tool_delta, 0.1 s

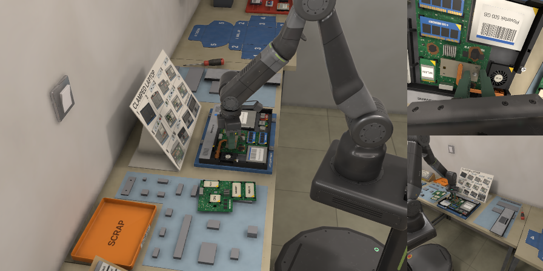R 71 897 1136, 0 100 0, 11 0 -99, 17. Base. Camera 1744, -1 60 80, 100 2 0

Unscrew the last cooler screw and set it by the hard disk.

R500500500500500556500 B500500500
